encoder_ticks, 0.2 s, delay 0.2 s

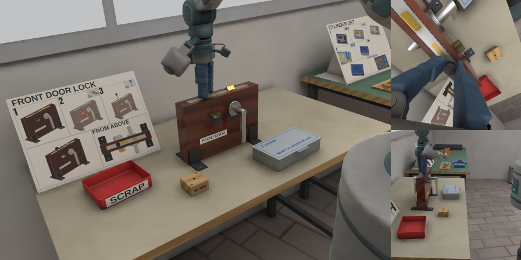R joints 0 57 68 0 54 -38, 728 -4 1005, 1 0 -100, -61 80 0, 23. Torso joints 326. Camera -143 516 1379, 79 -43 -44, -51 -86 -7
2053,2697,2823,2051,2665,1617,23,326

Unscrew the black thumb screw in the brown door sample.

2062,2689,2833,2049,2669,952,0,326
